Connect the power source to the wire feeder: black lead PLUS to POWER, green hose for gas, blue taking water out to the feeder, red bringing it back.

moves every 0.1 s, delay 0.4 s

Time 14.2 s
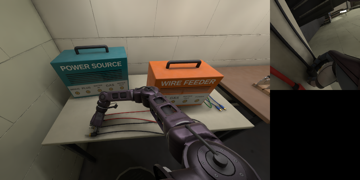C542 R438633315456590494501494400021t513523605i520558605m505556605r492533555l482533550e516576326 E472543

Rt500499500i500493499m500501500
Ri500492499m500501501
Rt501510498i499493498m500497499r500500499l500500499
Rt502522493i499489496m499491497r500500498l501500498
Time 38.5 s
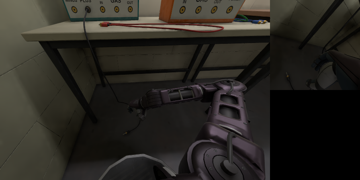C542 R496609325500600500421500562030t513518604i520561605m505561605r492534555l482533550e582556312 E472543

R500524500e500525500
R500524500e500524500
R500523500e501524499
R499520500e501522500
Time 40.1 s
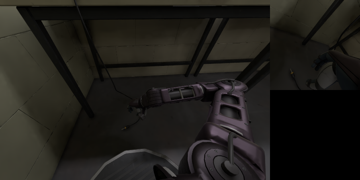C542 R496608325500600500421500562030t513518604i520561605m505561605r492534555l482533550e582555312 E472543

R495555522493513511500
R495559523492513512500
R495559523493513512500
R495558521494512511500
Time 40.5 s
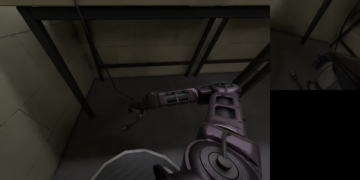C542 R494620330492599493428499569036t513515604i520564605m505563605r492534555l482533550e581559312 E472543

R496555517496510510500
R497551514497508508500
R498542509498505505500
R499534504499503503500e488524494
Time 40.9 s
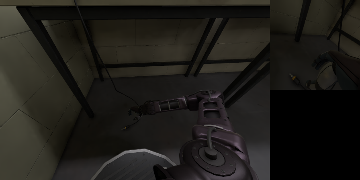C542 R492644339474595485442497581036t513515604i520564605m505564605r492534555l482533550e576570313 E472543

R500523501
R500514501
R500507500
R500502500
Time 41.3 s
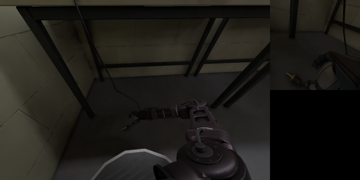C542 R490663343463591483450495586036t513515604i520564605m505564605r492534555l482533550e570585311 E472543

hold
hold
hold
hold
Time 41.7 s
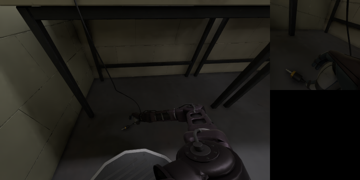C542 R490669343462591484450495587036t513515604i520564605m505564605r492534555l482533550e568590309 E472543

R500499501
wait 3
R492506497500501500500t500503500i500498500m500499500
R485513494t500510499i499495500m500496500r500500499l500500499
R478520491500501500500t500504500i500498500m500499500r500500501l499500500
R478523491t501511498i499494499m500495499r500500499l500500499
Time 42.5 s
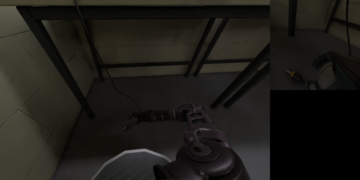C542 R490668344462591484451495587036t513515604i520564605m505564605r492534555l482533550e568590309 E472543

R482523493t500496501i500501500m500501501r500500501l500500501
R488520495501501500500
R495515497t499493501m500502501
R498509499
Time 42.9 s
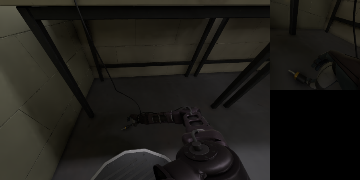C542 R485673342462591484451495587027t513521604i520560605m505561605r492534555l482533549e563595308 E472543

R500504500
hold
hold
R503501499t500502500m500499500
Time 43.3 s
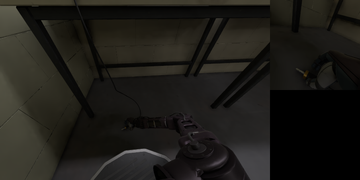C542 R480681340462591485452494588030t513518605i520561605m505562606r492534556l482533550e557603304 E472543

R505502498499499499500t501507499i500497500m500496499r500500499l500500499
R504503499t500501500i500499500m500499500l501500500
R502503500r500500499
R500502500m500501500r500500501
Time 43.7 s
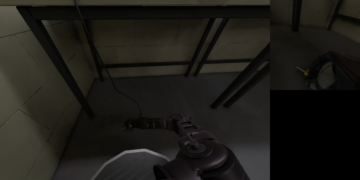C542 R480682340462591485452494588032t513517604i520561605m505562606r492534556l482533550e556603304 E472543

Rt500499500
hold
hold
Rt500505500i500495500m500495500
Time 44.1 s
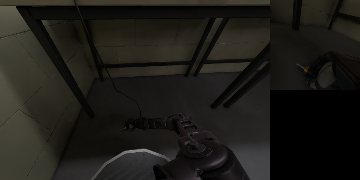C542 R481684339463591484452495587028t513519604i520560605m505560605r492534555l483533550e556603304 E472543

hold
Ri500495500m500495500
Rt500504500i500495500m500495500
Rt500501500i500495500m500495500
Ri500499500m500499500r500500499
Rt501512497i499495498m500496498r500500498l500500499
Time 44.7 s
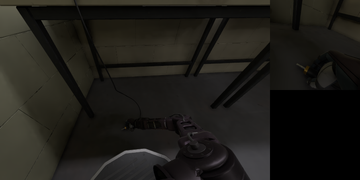C542 R481684339463591484452495587022t513522604i520557605m505557605r492534556l483533550e556603304 E472543

Rt502524491i498491496m500491495r500500497l500500498
Rt503530488i498486495m499487494
Rt503528488r500500498l500500498
Ri498485495m499486494r500500498l500500498
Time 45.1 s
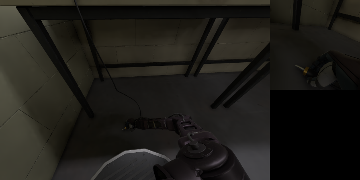C542 R481684339463591484452495587019t513522605i520554606m505553606r492534556l483533550e556603304 E472543

Rr500500498
R500496500r500500498l501500498
R500489500
R500481500r500500498l500501498
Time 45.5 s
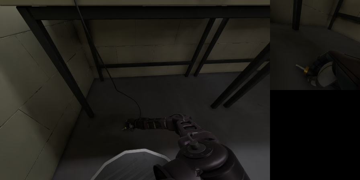C542 R481684339463591484452495587016t513525604i520553605m504553605r492534553l482533548e556603304 E472543

R501474499501501500500
R502467497501503498500e516481509
R504460496501505496500r500501498l500501498
R506453493502508495500
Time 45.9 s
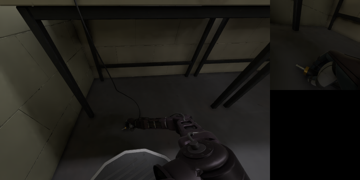C542 R481682339463591484452495587015t513525604i519553605m504553605r492534551l483533546e557602304 E472543

R508447490502512493500
R509444488502514491500
R510440487502515490500m500486493r499501499e507480508
R509449488502513491500e502484509
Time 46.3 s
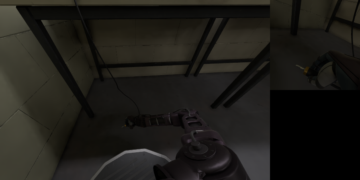C542 R482671338464592486454495589015t513525604i519553605m504553605r492534549l482534545e564595308 E472543

R506466492501509493500
R503481495500505496500
R502485497500504497500
R502485497500504497500
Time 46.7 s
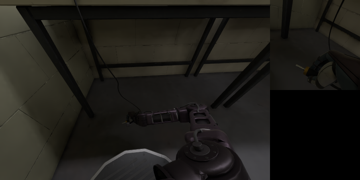C542 R486647334474596495472497596015t513525604i519553605m504553605r492535548l482535543e570587309 E472543

R500486496500503498500e494488510
R500486496500503498500e490470521
R499485496500503498500e482453530
R502484497500504497500e476442531
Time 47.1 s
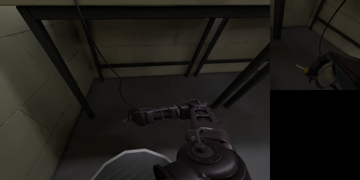C542 R489636331480598499481497598015t513525604i519553605m504553605r491535547l482535543e569584312 E472543

R504481497500505496500e468434528
R506478497500506495500e465431523
R506476496500507494500
R506476496500507495500e470447506
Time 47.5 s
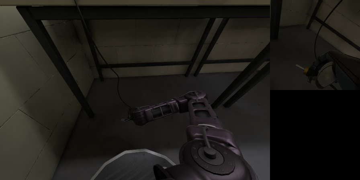C542 R489630330483598500486498599015t513525604i519553605m504553605r491535547l482535543e565573319 E472543

R505474495499507495500e472449501
R505468493499508494500e473445496
R506465492499509493500e476448491
R504470494499507493500e480455489
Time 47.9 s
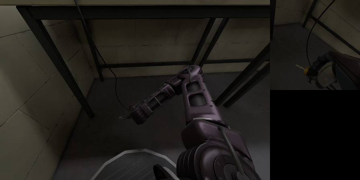C542 R491622328488599501494498600015t513525604i519553605m504553605r491535547l482535543e553548328 E472543

R501480496499505495500e486468491
R500491497t502527488r500501500e491484494
hold
R499499499
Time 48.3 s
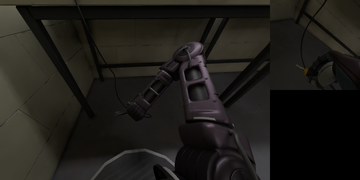C542 R494610326496600501506499600015t513525604i519553605m504553605r491535547l482535543e543527327 E472543

R499499500
hold
hold
hold
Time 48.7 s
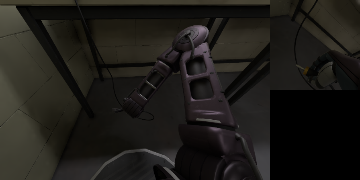C542 R495605325500600501510499599015t512525604i519553605m504553605r491536547l482535543e539518324 E472543

hold
hold
hold
hold
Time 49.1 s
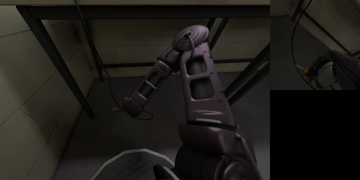C542 R495605325500600500510500600015t512525604i519553605m504553605r491536547l482535543e539518324 E472543

R500498500
R500496500e500496500
R499491499e499491500
R499487499e499487501
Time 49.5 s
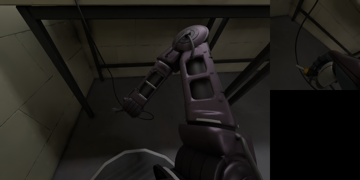C542 R495605325500600500510500600015t512525604i519553605m504553605r491536547l482535543e539518324 E472543

R500483500e500483501
R500479500e501479500
R500476500e502477499
R500472499e504474497
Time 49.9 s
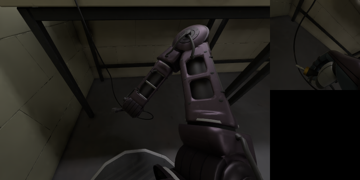C542 R495605325500600500510500600015t512525604i519553605m504553605r491536547l482535543e539518324 E472543

R500475499e502477499
R500478499e501478500
R499478500e500479500
R499479500e500480500
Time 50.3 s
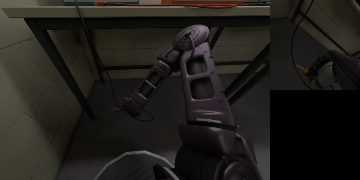C542 R495604325500600500510500600015t512525604i519553605m504553605r491536547l482535543e539518324 E472543

R500479500e501480500
R500479500e500479500
R500480499e500479501
R500478499e500479500
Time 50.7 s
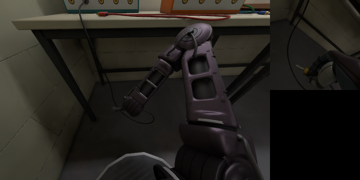C542 R495603325500600500510500600015t512525604i519553605m504553605r491536547l482535543e540517324 E472543

R500478499e500478500
R499479500e500479500
R499480500e500480500
R500479499e501480500
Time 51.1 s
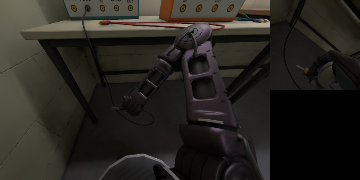C542 R495603325500600500510500600015t512525604i519553605m504553605r491536547l482535543e540517324 E472543

R500479499e500480500
R500479500e500479500
R500479500e500479500
R500479499e500479500
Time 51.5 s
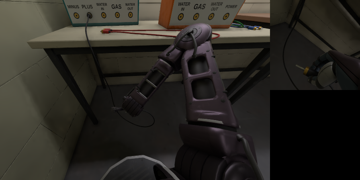C542 R495603325500600500510500600015t512525604i519553605m504553605r491536547l482535543e540517324 E472543

R499478499e501479500
R499479499e501479500
R500480500e501480500
R500480500e500480500
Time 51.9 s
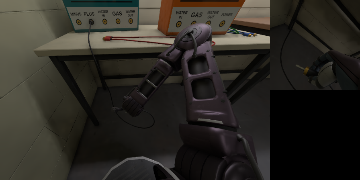C542 R495603325500600500510500600015t512525604i519553605m504553605r491536547l482535543e540517324 E472543

R500479499e500480500
R499478499e500479500
R499478499e501479500
R500479500e501480500
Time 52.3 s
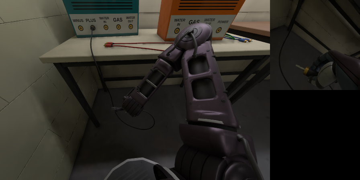C542 R495603325500600500510500600015t512525604i519553605m504553605r491536547l482535543e540517324 E472543

R500479500e501479500
R500479499e500479500
R499480499e499480501
R499484499e497483502
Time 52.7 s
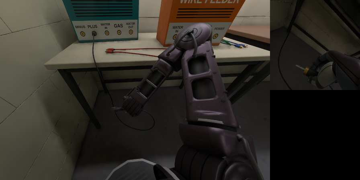C542 R494603325500600500510500600015t512525604i519553605m504553605r491536547l482535543e540517324 E472543

R500488500e498487502
R500493500e499492501
hold
hold
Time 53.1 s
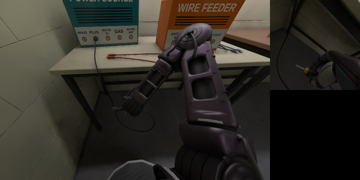C542 R495603325500600500510500600015t512525604i519553605m504553605r491536547l482535543e540517324 E472543

hold
R500497499
R500494499e501495500
R499490499e500491500
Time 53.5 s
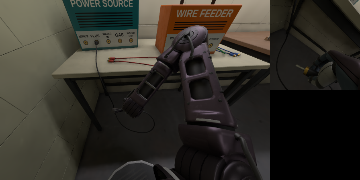C542 R495605325500600500510500600015t512525604i519553605m504553605r491536547l482535543e539519324 E472543

R499486499e500486500
R499482499e501482500
R500477499e502478499
R500474499e503476498
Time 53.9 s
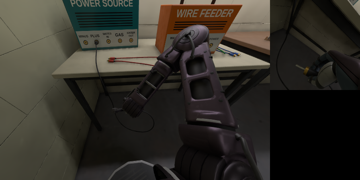C542 R495605325500600500510500600015t512525604i519553605m504553605r491536547l482535543e539518324 E472543

R500475500e503476498
R499478499e502479500
R499479499e501480500
R500480499e500481500
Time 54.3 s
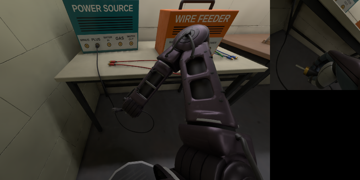C542 R495604325500600500510500600015t512525604i519553605m504553605r491536547l482535543e539518324 E472543

R500480499e501480500
R500480499e501480500
R499480500e500480500
R499479500e501479500
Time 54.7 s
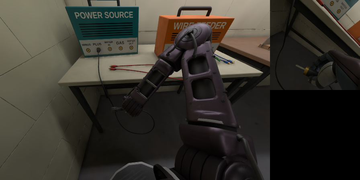C542 R494603325500600500510500600015t512525604i519553605m504553605r491536547l482535543e540517324 E472543

R499478499e501479500
R500478499e501479500
R500479499e500479500
R500480499e500480500
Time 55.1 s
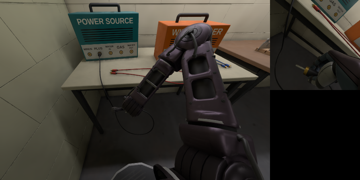C542 R495603325500600500510500600015t512525604i519553605m504553605r491536547l482535543e540516324 E472543

R499479499e500480500
R499479499e501479500
R500479499e501480500
R500480499e500480500
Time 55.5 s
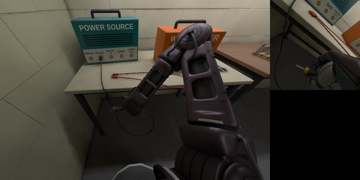C542 R495603325500600500510500600015t512525604i519553605m504553605r491536547l482535543e540517324 E472543

R499480499e500480500
R499480499e500480500
R499478500e501479500
R500478500e501478500
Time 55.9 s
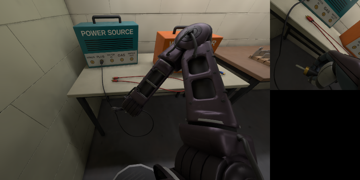C542 R495603325500600500510500600015t512525604i519553605m504553605r491536547l482535543e540517323 E472543

R500478499e501478500
R500478499e501479500
R499478499e501478500
R499479499e500479500
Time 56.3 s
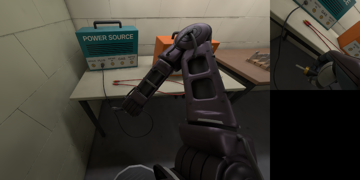C542 R495603325500600500510500600015t512525604i519553605m504553605r491536547l482535543e540517324 E472543

R499480499e500480500
R500480499e501480500
R500479499e501480500
R499479499e500480501
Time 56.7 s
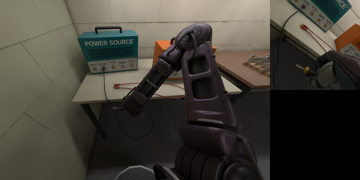C542 R495603325500600500510500600015t512525604i519553605m504553605r491536547l482535543e540517323 E472543

R499482499t503526489m500485492e498481502
R499486499e498485502
R499491499e499490501
R500495499e501495500
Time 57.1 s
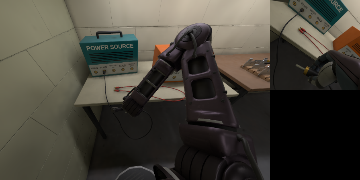C542 R495603325500600500510500600015t512525604i519553605m504553605r491536547l482535543e540517323 E472543

R500498499
hold
hold
hold
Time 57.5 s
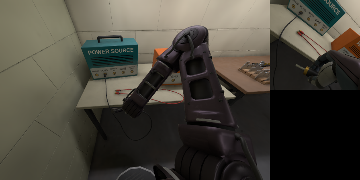C542 R494605325500600500510500600015t512525604i519553605m505553605r491536547l482535543e539519324 E472543

hold
hold
R507501504497506502500
R516503510494512505500
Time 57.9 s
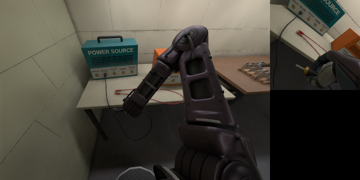C542 R495605325500600500510500600015t512525604i519553605m505553605r491536547l482535543e539519324 E472543

R524504516492518508500
R528505519491521509500
R531506520491523511500
R532506520491524512500e558528482
R532506520492526513500e560539478
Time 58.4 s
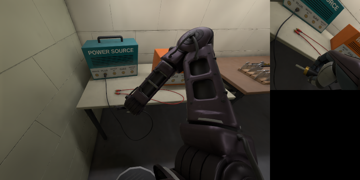C542 R498606327496600496518504598015t512525604i519553605m505553605r491536547l482535543e545520324 E472543

R533506520493526514500e553544474
R532506520495526514500e546541471
R532505519496526514500e538534470
R532505519497527514500e531528472
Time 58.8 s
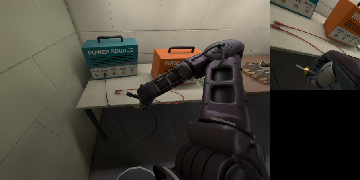C542 R509608335478597487545521587015t512525604i519553605m505553605r491536547l482535543e567528318 E472543

R532505519498527514500e525521473
R532507518499527514500
R531507518500528514500
R530508517502528514500
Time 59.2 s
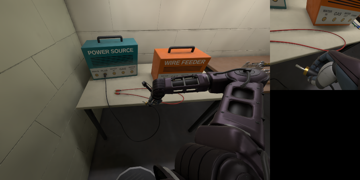C542 R522611343455589492567540563015t512525604i519553605m505553605r491536547l482535543e585544307 E472543

R528510516502526513500
R525511514502523511500
R520510512502520509500
R514507508502515506500
